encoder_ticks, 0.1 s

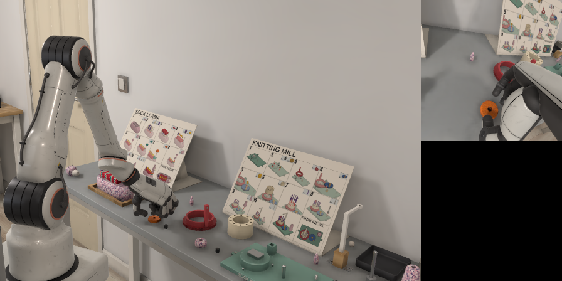R joints -8 21 131 -99 33 147, 588 -16 837, 22 13 -97, 50 -86 0, 31, tips 23 30 158, 22 103 160, 9 62 105, -14 57 94, -31 55 84. Torso joints 520. Base. Camera -669 -732 1552, 89 36 -29, 39 -92 3
1955,2283,3541,925,2427,3723,31,23,30,158,22,103,160,9,62,105,-14,57,94,-31,55,84,520,0,0,2048

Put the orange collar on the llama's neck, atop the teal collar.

1954,2286,3541,918,2428,3732,31,23,30,158,22,103,160,9,62,105,-14,57,93,-30,56,84,520,0,0,2048
